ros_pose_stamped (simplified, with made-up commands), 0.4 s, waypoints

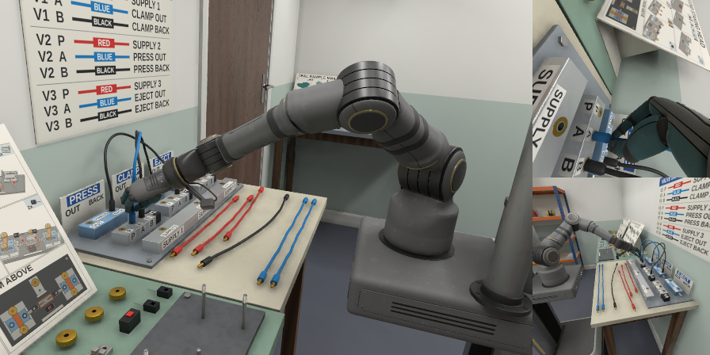R 633 147 69, 61 -31 -73, 56 82 12, 0, tips 12 31 104, 14 47 106, 5 36 57. Base. Camera 173 791 402, 25 -92 -31, -96 -29 7
pose: {position: {x: 0.6334, y: 0.1469, z: 0.0685}, orientation: {x: 0.293, y: 0.882, z: -0.056, w: 0.366}}
gripper: {position: 0.0000}
thumb: {thumb_x: 0.0118, thumb_y: 0.0307, thumb_z: 0.1039}
index: {index_x: 0.0138, index_y: 0.0466, index_z: 0.1058}
middle: {middle_x: 0.0051, middle_y: 0.0364, middle_z: 0.0567}
base: {forward: 0.0000, left: 0.0000, turn_left: 0.000}

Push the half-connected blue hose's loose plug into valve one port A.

pose: {position: {x: 0.5628, y: 0.1276, z: 0.1064}, orientation: {x: 0.160, y: 0.939, z: -0.103, w: 0.287}}
gripper: {position: 0.0110}
thumb: {thumb_x: 0.0127, thumb_y: 0.0228, thumb_z: 0.1050}
index: {index_x: 0.0131, index_y: 0.0565, index_z: 0.1046}
middle: {middle_x: 0.0051, middle_y: 0.0368, middle_z: 0.0622}
